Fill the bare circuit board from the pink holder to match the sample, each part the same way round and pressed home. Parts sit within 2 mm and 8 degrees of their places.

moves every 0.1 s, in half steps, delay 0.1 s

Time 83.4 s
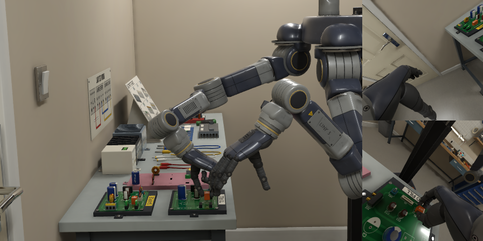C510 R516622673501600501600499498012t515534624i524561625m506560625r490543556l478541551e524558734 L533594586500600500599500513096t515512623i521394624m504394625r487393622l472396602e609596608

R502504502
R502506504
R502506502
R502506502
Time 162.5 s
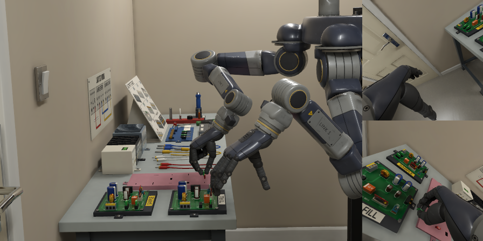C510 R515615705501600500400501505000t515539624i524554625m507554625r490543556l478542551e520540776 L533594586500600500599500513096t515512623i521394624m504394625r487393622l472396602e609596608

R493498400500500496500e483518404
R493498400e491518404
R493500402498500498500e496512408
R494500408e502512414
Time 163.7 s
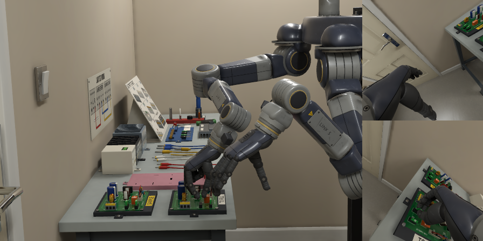C510 R511620662505600501400505505000t515539624i524554625m507554625r490543556l478542551e521547735 L533594586500600500599500513096t515512623i521394624m504394625r487393622l472396602e609596608

hold
R502500502
hold
hold
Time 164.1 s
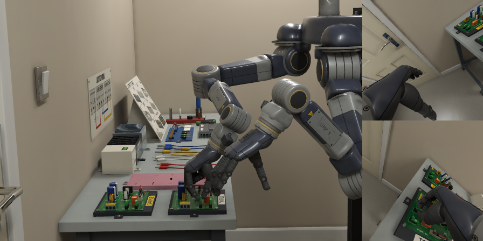C510 R511620662505600500400505505000t515539624i524554625m507554625r490543556l478542551e521548735 L533594586500600500599500513096t515512623i521394624m504394625r487393622l472396602e609596608

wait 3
R500498504
hold
hold
R502498502
hold
hold
R502500502498502500500
R502502502
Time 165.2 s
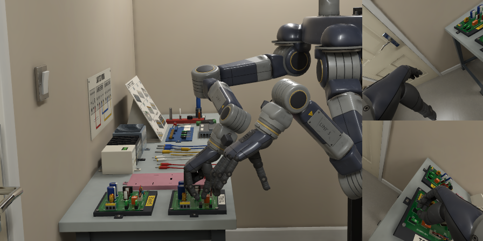C510 R511620662505600500400505505000t515539624i524554625m507554625r490543556l478542551e521548736 L533594586500600500599500513096t515512623i521394624m504394625r487393622l472396602e609596608

R502504502
R500506502
R502506502
R502506502
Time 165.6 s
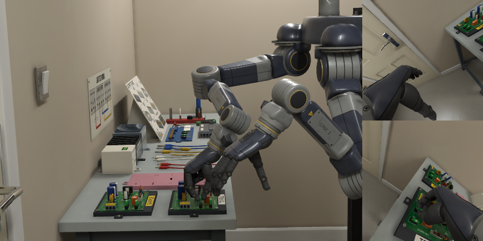C510 R511621662505600499400505506000t515539624i524554625m507554625r490543556l478542551e521549736 L533594586500600500599500513096t515512623i521394624m504394625r487393622l472396602e609596608

R502504502500500498500
hold
hold
hold
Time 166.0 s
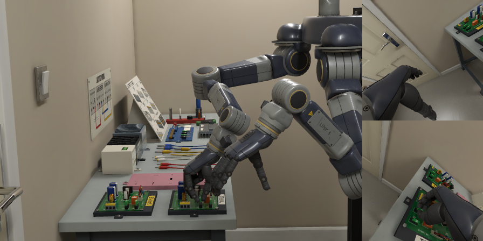C510 R511622662506600500400506506000t515539624i524554625m507554625r490543556l478542551e521549736 L533594586500600500599500513096t515512623i521394624m504394625r487393622l472396602e609596608

hold
R504506502t501520492i498491496m499489494r500500501
R506510502t503531485i497486494m498484491
R508514502t504533483i496485493m497483491
R508520502t504533482m497483491
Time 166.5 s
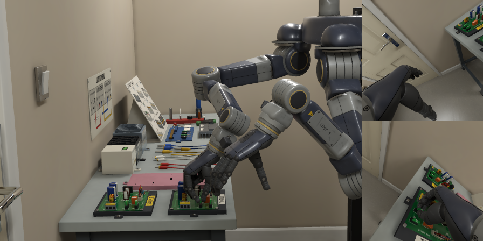C510 R511623662506600499400506506000t515540624i524553624m507553624r490543556l478542551e521550736 L533594586500600500599500513096t515512623i521394624m504394625r487393622l472396602e609596608

R508524504i497485493
R508524504i500484493r500500499
Rt506533482m498484492
hold
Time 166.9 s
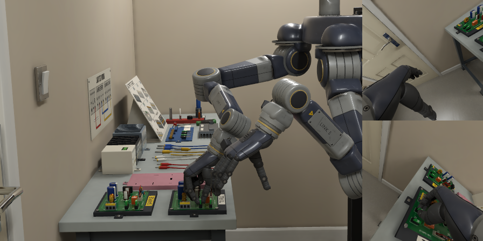C510 R511624662505600499400505506000t514540623i523553624m507553623r490543556l478542551e522550736 L533594586500600500599500513096t515512623i521394624m504394625r487393622l472396602e609596608

R508516506i494490495
R508510506
R506506508e500496498
R504502512i496489494
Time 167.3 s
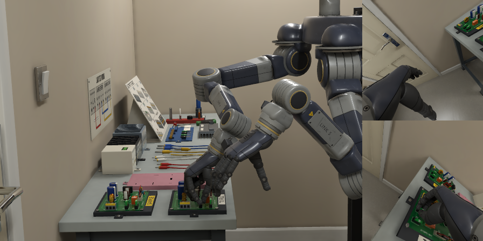C510 R511624661505600499400505505000t512542623i524550624m504554624r490543556l478542551e522550735 L533594586500600500599500513096t515512623i521394624m504394625r487393622l472396602e609596608

R502502512
hold
hold
Ri496491495m500481490
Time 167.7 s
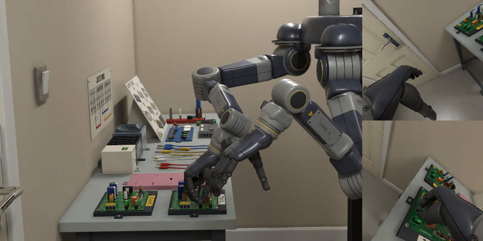C510 R511623661506600499400506505000t512542623i524548623m505555624r490543556l478542551e521549735 L533594586500600500599500513096t515512623i521394624m504394625r487393622l472396602e609596608

hold
hold
R504506508
R506508508
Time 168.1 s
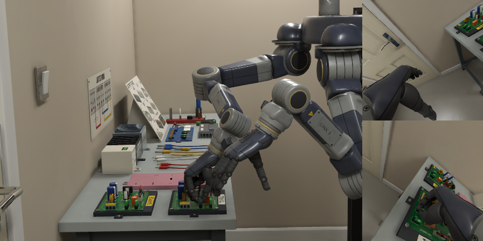C510 R511623661506600499400506505000t511542622i523549623m506555624r490543556l478542551e522549735 L533594586500600500599500513096t515512623i521394624m504394625r487393622l472396602e609596608

R506510508
R506512508
R506510508
R506508508
R506504508
hold
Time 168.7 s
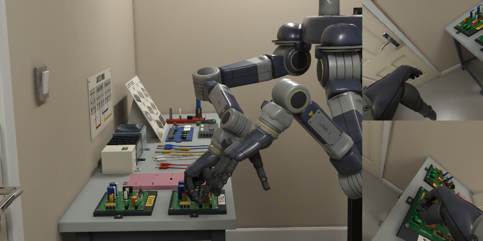C510 R511623661505600499400505506000t511542622i523549623m506555624r490543556l478542551e522549735 L533594586500600500599500513096t515512623i521394624m504394625r487393622l472396602e609596609

R504502508
Rt509530484i498491496
hold
Ri498492496m498480489
hold
Ri497494497
Rm498479488
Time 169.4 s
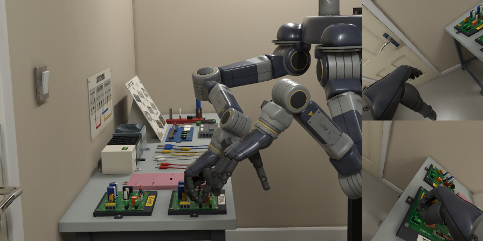C510 R512623661506600499400506506000t512542623i524548623m507555624r490543556l478542551e522549735 L533594586500600500599500513096t515512623i521394624m504394625r487393622l472396602e609596608

hold
Rt507523489i498494497m499484491
Rt503508497i500498499m500494497
R504502508t501499500i501501500m503500500
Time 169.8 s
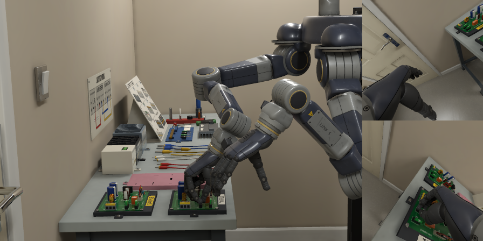C510 R512623661506600499400506506000t511542622i523549623m504555624r490543556l478542551e522549735 L533594586500600500599500513096t515512623i521394624m504394625r487393622l472396602e609596608

R504500508t501498500i501503500m504502500
R504498506t501497500i500504500m501503500
R502490506m500502500
R502478506t500498500
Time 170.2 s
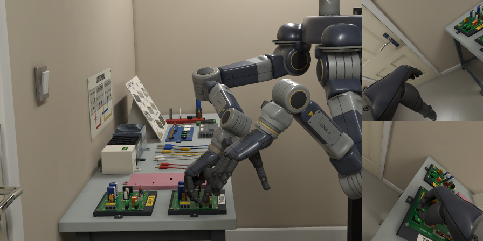C510 R512623661506600499400506506001t512539623i524552623m507559625r490543556l478542551e522549735 L533594586500600500599500513096t515512623i521394624m504394625r487393622l472396602e609596608

R500464506i500501500
R502456504m500499500
R502456502t501498501i500502501r500499502l500499502e496476498
R500464502t502497501i500503502r500498506l500499503e496476500
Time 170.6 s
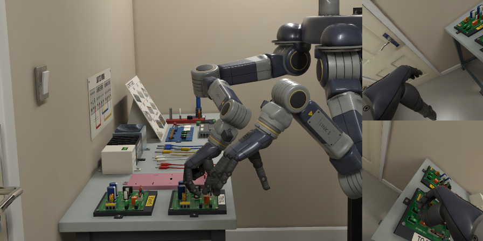C510 R512616662506600499400506506004t512538623i524554623m507560625r490543556l478542551e521547736 L533594586500600500599500513096t515512623i521394624m504394625r487393622l472396602e609596608

R500478502i500504502r500499505l501497504
Rt502498501i500503501m500501500r500499502l501499505
R502498502r500500502
Ri500501500l500500503
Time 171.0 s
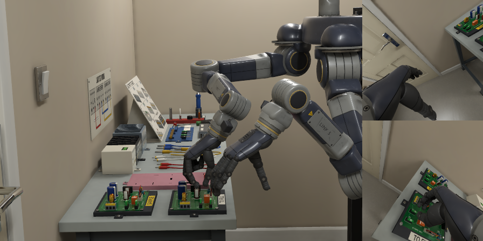C510 R512611662506600500400506506009t514535624i524558625m507559625r490541561l479539556e520543736 L533594586500600500599500513096t515512623i521394624m504394625r487393622l472396602e609596608

R504496502t500496500i500505500m500504500r500500502
R504474510t500488500i500513500m500512500r500500502l500500502
R508450522500498502500t500480500i500520500m500520500r500500502
R518452550500492502500t500475500i500524500m500524500r500500502e488470548
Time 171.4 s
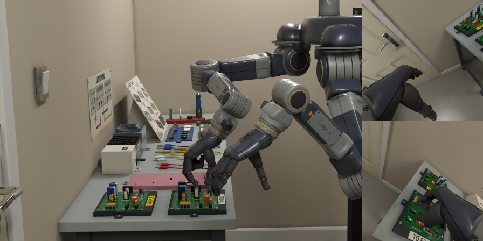C510 R512607663506600500400506506027t515526625i524568625m507568625r490541564l478539559e519541739 L533594586500600500599500513096t515512623i521394624m504394625r487393622l472396602e609596608

R526466578500488502500t500477500i500522500m500522500e488476572
R529480596500488502500r500499501e490482592
R533492602500486502500e497488594
R535498604500484504500e505490596
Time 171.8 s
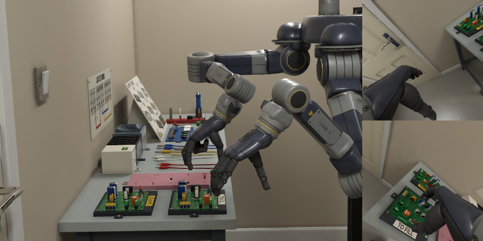C510 R518601681504600500400504497078t515501625i524593626m507593625r490541566l478539560e517536758 L533594586500600500599500513096t515512623i521394624m504394625r487393622l472396602e609596609

R533500602500486504500e511486600
R531502596500486502500e519484600
R530500590502486502500
R528500578502488502500
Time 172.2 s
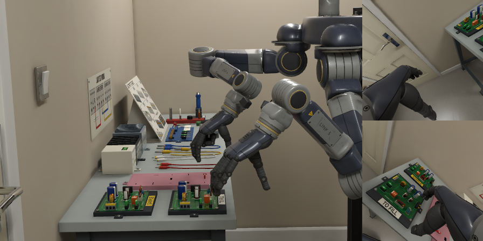C510 R524601700501600499401501487080t515499625i524594625m507594625r490540566l478539560e520534775 L533594586500600500599500513096t515512623i521394624m504394625r487393622l472396602e609596608

R524500566500492500500
R518500552500494500500e530482562
R514500540500494500500
R508498522
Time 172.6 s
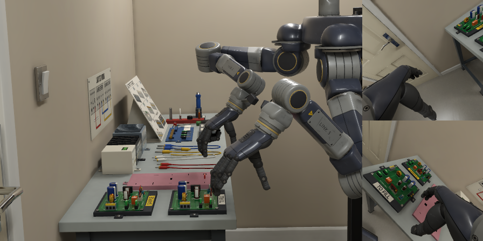C510 R529601715500600500402500480080t515499625i524594625m507594625r490540566l478539560e527531792 L533594586500600500599500513096t515512623i521394624m504394625r487393622l472396602e609596608

hold
hold
hold
hold
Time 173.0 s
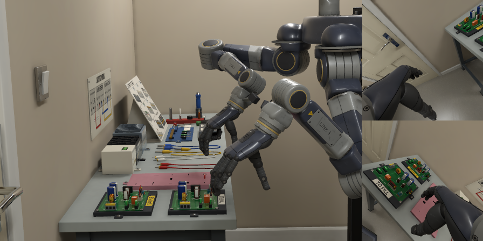C510 R529601718500600500402500479080t515499625i524594625m507594625r490540566l478539560e529530795 L533594586500600500599500513096t515512623i521394624m504394625r487393622l472396602e609596608

hold
R500500492500494502500t500507500i500492500m500492500
R496500482500488502500t500511500i500488500m500488500
R492500472500482500500t500511500i500489500m500488500
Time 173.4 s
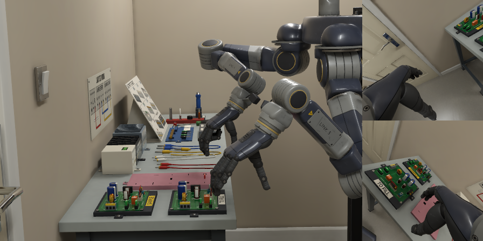C510 R529601716500600500403500475071t515503625i524589626m507589625r490540566l478539560e529530795 L533594586500600500599500513096t515512623i521394624m504394625r487393622l472396602e609596608

R490498464500478500500t500510500i500489500m500488500
R488498454500472500500t500510500i500488500m500488500e490490484
R484498448500466500500t500509500i500488500m500488500e490484484
R484498444498464500500t500509500i500494500m500495500e492488480
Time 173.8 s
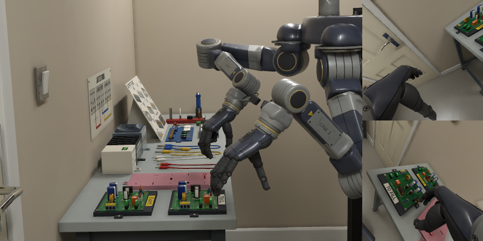C510 R526601707500600500410500457042t515517625i524573626m507573625r490540566l478539560e527529791 L533594586500600500599500513096t515512623i521394624m504394625r487393622l472396602e609596608

R484500442498464500500t500509500i500495500m500495500e490492478
R484498442500462500500t501514497i499491498m499492498r500500499l500500499e488488476
R484498442500462502500t500502500i500498500m500498500r500500501l501500500e488488470
R484500442498464500500t501513496i499493498m500494498r500500499l500500499e488490470
